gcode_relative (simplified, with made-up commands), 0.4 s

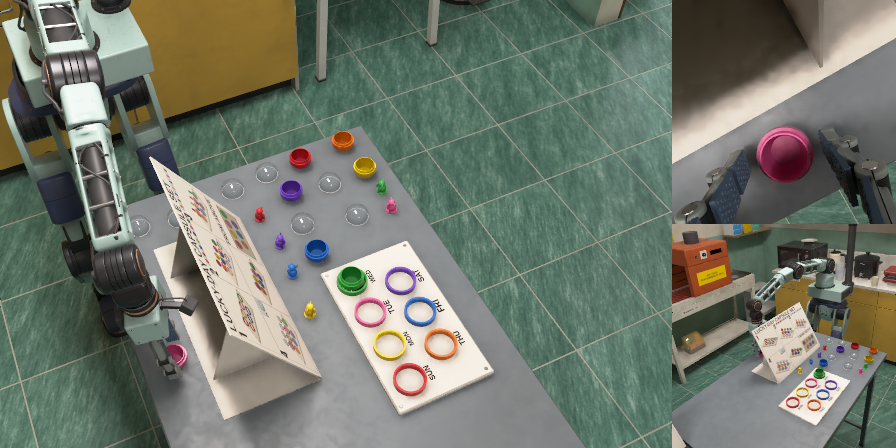R 724 -31 837, 3 13 -99, 96 -26 -1, 67. Base. Camera 1539 -91 2160, -56 27 -78, 44 90 0

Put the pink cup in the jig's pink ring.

G91 G1 X0.0 Y0.0 Z0.0 A0.0 B0.0 C0.5 S42.5
